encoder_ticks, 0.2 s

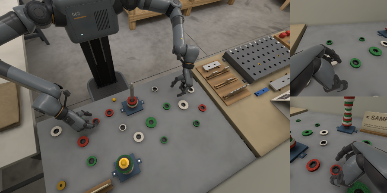R joints 42 85 -64 120 80 -25 51, 536 -190 839, -16 55 -82, 99 14 -10, 28, tips 17 16 124, 26 77 125, 6 44 75, -13 40 67. L joints 11 75 -21 111 78 -42 46, 575 297 860, -2 -58 -82, -99 -11 10, 33, tips 17 -12 123, 27 -80 125, 6 -44 75, -13 -40 66. Torso joints 589. Camera 873 -102 1555, -42 27 -87, 45 89 6
2529,3015,1322,3417,2955,1762,2632,28,17,16,124,26,77,125,6,44,75,-13,40,67,2174,2903,1812,3315,2941,1572,2574,33,17,-12,123,27,-80,125,6,-44,75,-13,-40,66,589

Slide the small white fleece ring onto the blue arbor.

2529,3015,1322,3417,2954,1762,2632,27,17,16,124,26,77,125,6,44,75,-13,40,67,2115,2928,1849,3277,2939,1610,2598,33,17,-12,123,27,-81,125,6,-45,75,-13,-40,66,589
